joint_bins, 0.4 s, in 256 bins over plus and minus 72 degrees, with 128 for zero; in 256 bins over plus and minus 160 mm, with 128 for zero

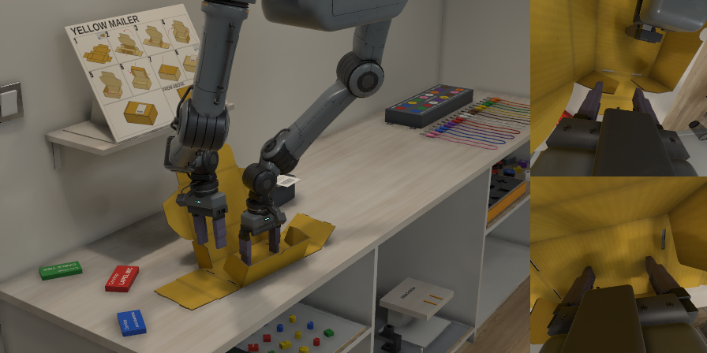R joints 10 4 -63 49 -16 -48 74, 255 -31 15, 0 0 -100, 1 -100 0, 93. L joints 2 13 -36 72 -45 -66 -12, 276 116 96, -15 0 -99, -99 -2 15, 56. Torso joints 718. Base. Camera -1129 1363 969, 65 -67 -35, -72 -70 -1

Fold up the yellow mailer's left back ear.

128 128 128 128 128 128 128 254 126 127 132 129 123 125 130 231 128 128 128 128
